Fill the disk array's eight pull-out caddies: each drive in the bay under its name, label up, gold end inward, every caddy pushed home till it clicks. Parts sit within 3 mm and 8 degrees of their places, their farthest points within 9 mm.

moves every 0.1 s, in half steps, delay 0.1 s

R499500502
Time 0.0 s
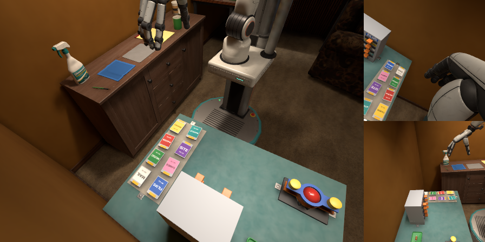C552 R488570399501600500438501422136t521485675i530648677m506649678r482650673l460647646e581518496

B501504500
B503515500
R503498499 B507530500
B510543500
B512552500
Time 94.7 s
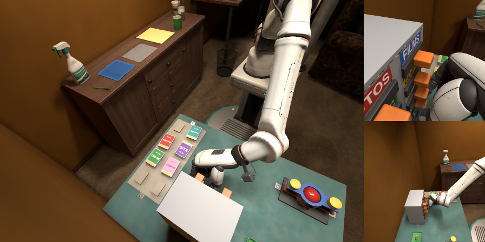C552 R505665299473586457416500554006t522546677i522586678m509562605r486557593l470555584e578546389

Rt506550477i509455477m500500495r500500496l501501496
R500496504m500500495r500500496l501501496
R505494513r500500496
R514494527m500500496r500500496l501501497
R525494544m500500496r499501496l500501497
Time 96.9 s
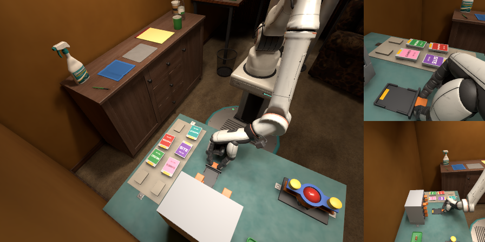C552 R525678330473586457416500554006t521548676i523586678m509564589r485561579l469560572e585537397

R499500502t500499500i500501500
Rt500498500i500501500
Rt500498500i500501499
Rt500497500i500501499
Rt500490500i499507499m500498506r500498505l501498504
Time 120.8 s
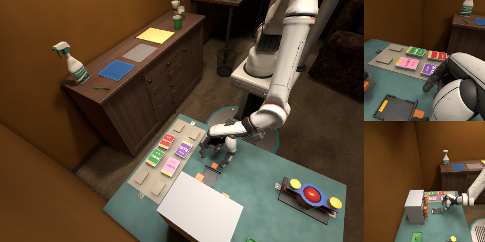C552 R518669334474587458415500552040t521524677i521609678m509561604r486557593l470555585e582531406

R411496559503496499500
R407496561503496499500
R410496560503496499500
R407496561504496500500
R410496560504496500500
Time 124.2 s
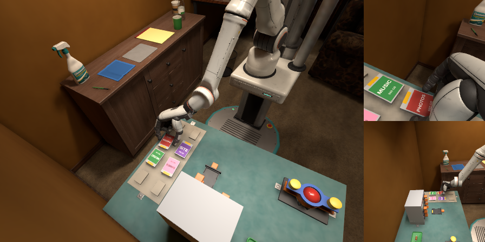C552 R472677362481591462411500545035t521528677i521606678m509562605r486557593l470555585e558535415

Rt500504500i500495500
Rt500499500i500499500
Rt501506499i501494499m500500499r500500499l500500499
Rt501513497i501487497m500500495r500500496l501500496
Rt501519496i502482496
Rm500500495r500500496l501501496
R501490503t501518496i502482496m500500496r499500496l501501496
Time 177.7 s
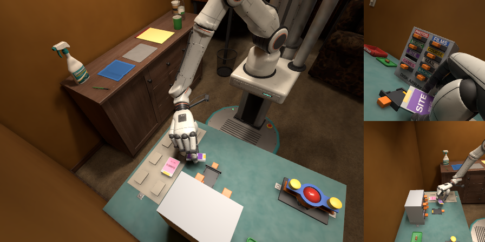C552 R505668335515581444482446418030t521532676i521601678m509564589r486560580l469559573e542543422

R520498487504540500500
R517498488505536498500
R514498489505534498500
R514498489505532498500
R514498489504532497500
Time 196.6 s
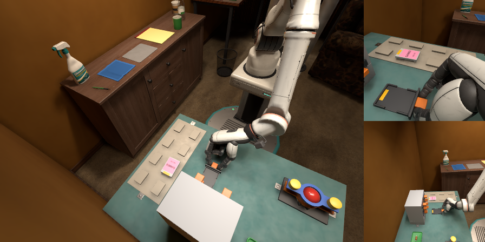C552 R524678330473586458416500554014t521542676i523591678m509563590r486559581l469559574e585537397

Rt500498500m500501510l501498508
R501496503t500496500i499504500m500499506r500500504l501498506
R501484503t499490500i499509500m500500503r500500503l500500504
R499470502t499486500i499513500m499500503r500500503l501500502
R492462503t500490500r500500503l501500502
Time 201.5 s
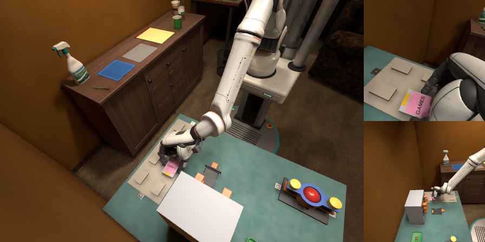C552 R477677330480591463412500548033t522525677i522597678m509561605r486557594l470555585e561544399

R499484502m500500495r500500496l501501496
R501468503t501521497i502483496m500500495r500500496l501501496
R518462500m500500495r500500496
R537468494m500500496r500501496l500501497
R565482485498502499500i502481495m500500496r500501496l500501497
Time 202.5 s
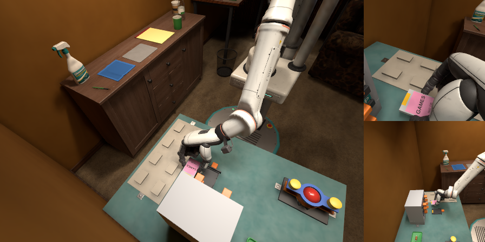C552 R504671324478590463413500550031t521527677i521597678m509561591r486558581l469558574e577538399

R575502483501502498500
R547502490m500501499r500502499l500501499
R521500495499500497500
R506498501
hold
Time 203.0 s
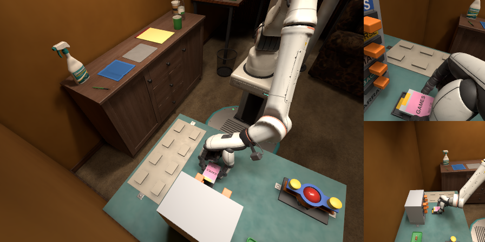C552 R519671320478590464414499551032t521527677i521597678m509564589r486561580l469560572e582538397

hold
hold
hold
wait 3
R491506496
R484516488497500501500
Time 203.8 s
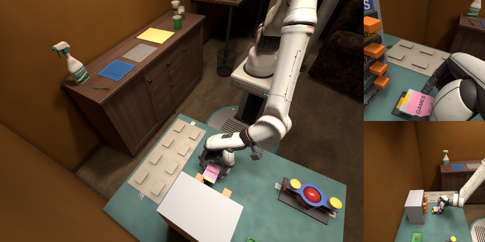C552 R519671320478591463414500551032t521527677i521597678m509564589r486561579l469560572e582538397

R484524488
R488524492
R495518497
R499512502t501515498i502486497
R501506503t500505499i500495499
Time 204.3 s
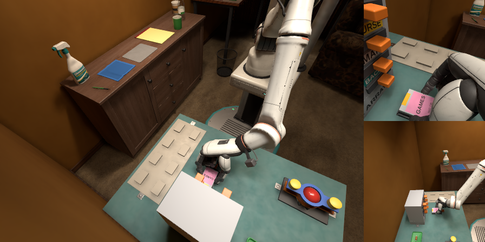C552 R515677317478590463414500551032t521527677i521597678m509564589r486561579l469560572e580542393

Rt500499500i500501500
Rt500499500i500501500
Rt500498500i500502500
Rt500498500i500502500
Rt500495500i500507500m500499502r500499502l500499502
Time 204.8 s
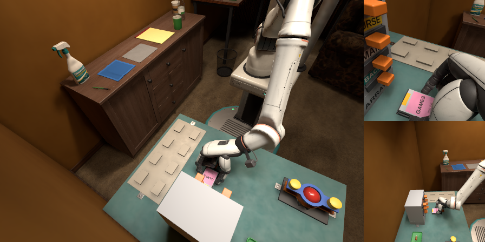C552 R516678317478590462414500551036t522525677i521599678m509564589r486561579l469560572e580543392

Rt500495500i501510500m500499508r500500505l501496504
Ri501510500m500497511r500498505l500498506
Ri501507500m500498510r500497509l501498508
R499496502i500501500m500500508l501499506
R499482502t499500500i499498500r499501505l501499505
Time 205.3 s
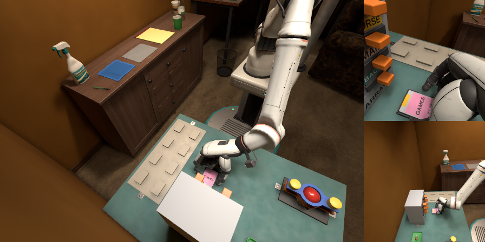C552 R516678317478590463414500551044t522521677i522611678m509561601r486558588l469556580e580543392

R500468504499500502500t499505500m500501504r500500505l501499504
R510466516t500511500i500493500
R520474532496500503500t500513500i500489500
R533488552494500504500t500512500i500489500
R542500568491500505500t500504499i500496499m500500499r500500499l500500499
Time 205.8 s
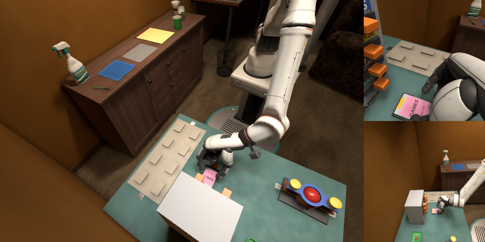C552 R518672321477589461414500551029t521531677i521601678m509562606r486557594l470555585e582538397

R539504561493500505500t500499500i500498500m499500500r499500500l500501500
R524502541496500503500t500499500i500499500
R511500519t501507499i501492499m500500498r500500498l501500498
R504500506500500500500t500502500i500499500m500500501r501500500l501500500
Rt500503500i500498500m500500501
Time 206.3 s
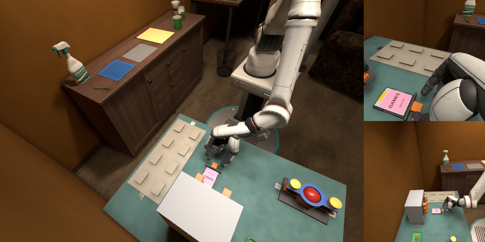C552 R525672332474586457414500551020t522537676i522594677m509562604r486557593l470556584e586533403

Rt500508499i500493499m500500498r500500498l500500498
R499500502t500502500i500498500m500501500r499500500l500500501
R496510498t500498500i499502500m500500501l500500501
R495520493r500500502
R494526490499502497500m500500501
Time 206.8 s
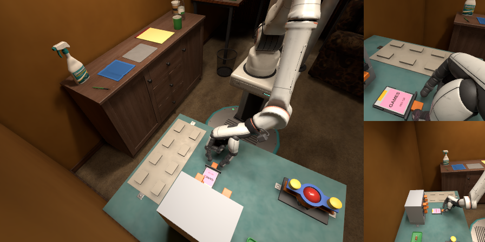C552 R525675331474587457414499551019t521538676i522595678m509562606r486557594l470556585e585535400

R495522493
R496514498500500500500
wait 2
Rt500502500i500499500
Rt500504500i500497500
hold
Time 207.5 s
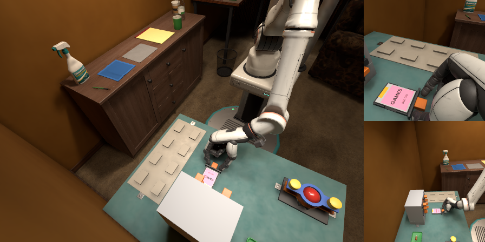C552 R524678330474587457414500551020t522537676i522595678m509562606r486557594l470556585e584537398

Rt500504500i500497500
Rt499503500i500496500
Rt499503500
Rt499503500i500496500
Rt499504500i500496500
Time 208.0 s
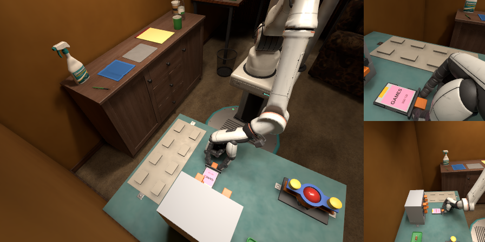C552 R524678330474587457414500551014t522541676i522591678m509562606r486557594l470556585e584537398

Ri500496500
Rt499504500i500496500
Rt499500500i499500500
Rt500509498i501492498m500500498r500500498l500500498
Rt501518494i503483494m500499495r500500496l501500496
Rt501525492i504477492r500500496
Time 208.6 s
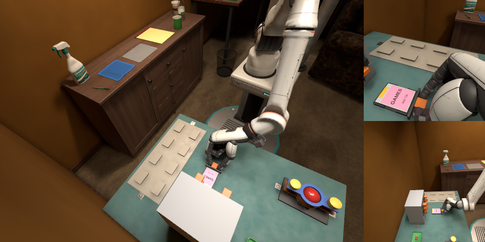C552 R524678330474587457414500551008t522545677i522586678m509562605r486557593l469556584e584537398

R501498503t501521493i503481493m500500495r500500496l501501496
R501488503497500501500t500512496i502488496m500500495r500500496l501501496
R502476501495498502500t500509497i501491497r500500496
R507466495494496504500t500509498m500500496r500501496l501501497
R516464486493492505500m500500496r500501496l500501497
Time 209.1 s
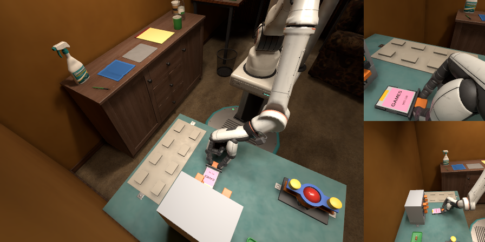C552 R525674329474585454414500550007t522545676i522586678m509562597r486557586l470557577e585535400

R530466470491484505500t501512497i502489497m500500496r499501496l500501497
R540470455492478503500t501515496i502487496m500500496r499501496l500501497
R541474449495476502500t502518495i503484495m500501496l500501497
R532474449495478502500t502520494i503482494r500502498l500501498
R517478461496486500500t502522493i503479492m500502498
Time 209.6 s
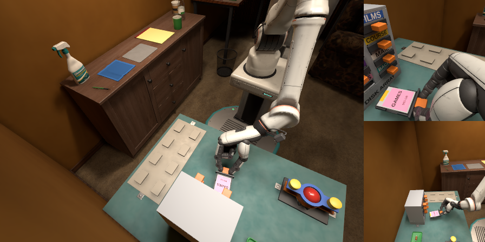C552 R534667317481582445406500534007t522546676i523586678m509563591r486559581l469559573e589532403

R502482474t502522493i503478492m500501498r500502499
R497490487r499502499
hold
hold
hold
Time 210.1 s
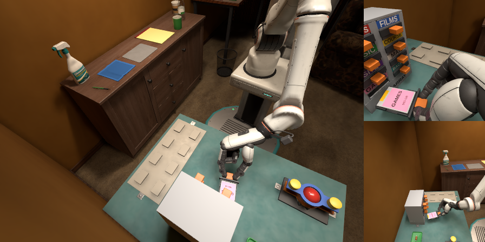C552 R535665313482581444405501531007t522546676i522585677m510564589r485561580l469559572e589532403

R489496490496500500500
R481496480493502501500
R482496482495508502500
R490496488497514501500
R497496492500518500500
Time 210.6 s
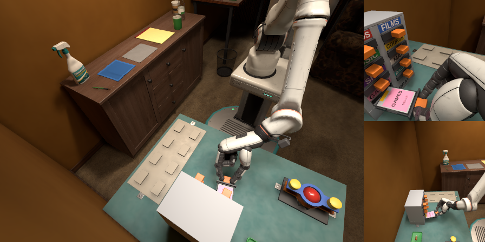C552 R531664309479579443407501537007t522546676i522585677m510564589r485561580l469559572e588534400

R498496490500520500500
R501498480500520500500t503523492
R502498470500518500500
R498498459500516500500
R492498449497516501500
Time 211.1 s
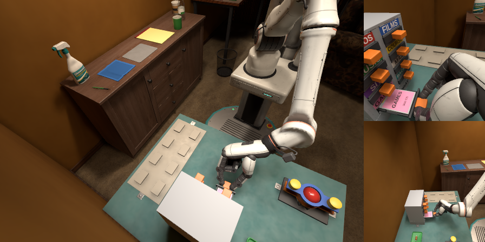C552 R531664303470580447414501551007t521546676i522585678m510564589r485561580l469559572e590539394

R478498445497510501500
R467498444
R468498455
R479498470
R486496480
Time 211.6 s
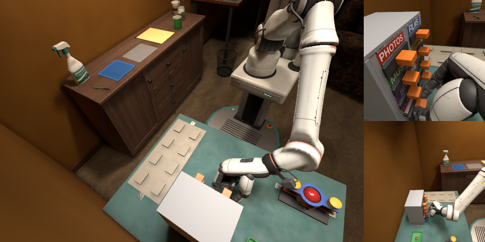C552 R525665289467579449417501556007t522546676i522585678m510564589r485561580l469559572e588548385

R487496485
R486494482t505522493
R486496480t504522493
R485496481
R486496484
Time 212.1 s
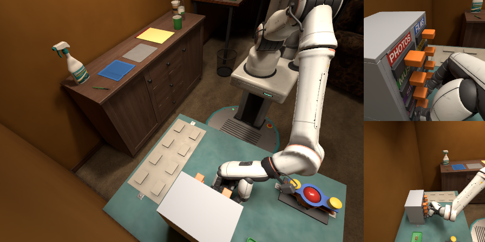C552 R524665287467580450418501556007t520547676i522586678m510564589r485561580l469559572e587551384

R491496491
R496496500499498502500t503517495i503483494
R497496501499498502500t501506499i501494499
Rt499500500i500501500
Rt500499500i500502500
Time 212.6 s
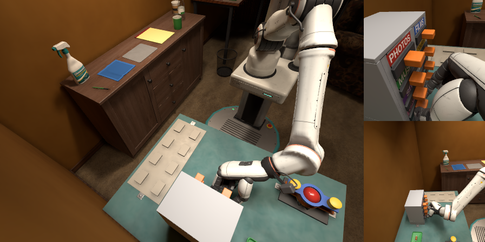C552 R524665287467580450417501556009t519545676i522586678m510564589r485561580l469559572e587550384

R496498500t500499500i500502500
Rt500498500i500503500
Rt500495499i499506500m500499503r500499502l500499502
Rt501494500i499508501r500500505
Rt502494500i499509501m499498510r500499506l501497507
R497496501t503495501i499508501m499499507r501495506l501499504
R499496502t504493501i500509500m500497507r500496506l502497505
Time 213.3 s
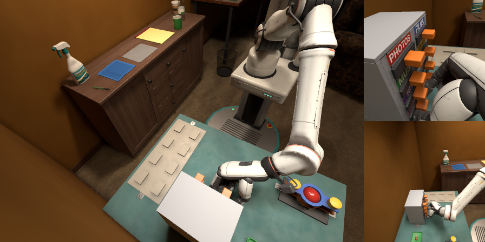C552 R523665287467580449417501556017t519539676i521594678m509562595r486560585l469557577e587550384

R505496509t504490501i500509500m500498505r500499506l501498504
R511496519t504490501i500504500m500499505r500501505l501498504
R520496532i500499500r500500503
R528494543t499502500i500496500m500501502r500500502l500501502
R532488549t498504500m500501502
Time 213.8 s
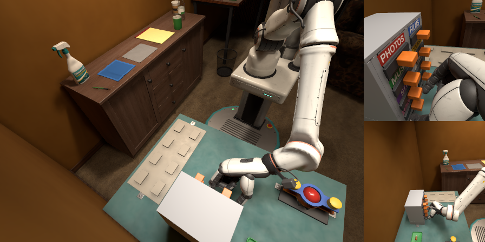C552 R526664292467579449417501556031t523529677i521602678m509560603r486557593l470554583e589546387

R531482551l500501502
R523484540t499502500m500501502
R516488526m500502502
R507494512t500501500
hold
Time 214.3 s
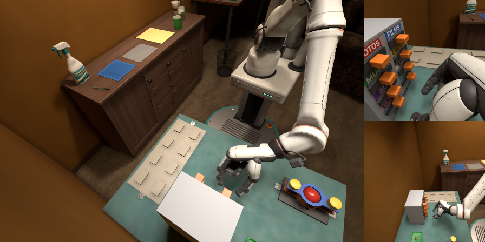C552 R533661301467579449417501556026t521533677i521600678m509561605r486557594l469555585e592540393

hold
hold
hold
hold
hold
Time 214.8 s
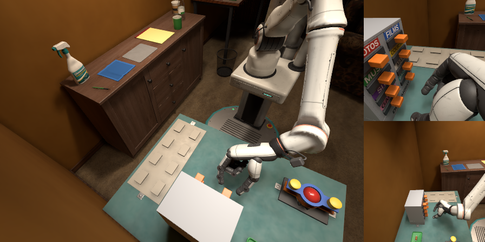C552 R533661302467579449417501556026t521534677i521600678m509562606r486557594l469555585e592540393

hold
hold
hold
hold
hold
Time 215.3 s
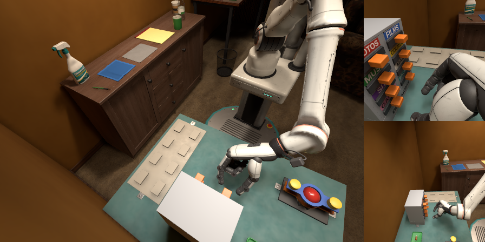C552 R533661302467579449417501556026t521534677i521600678m509562606r486557594l469555585e592540393

done
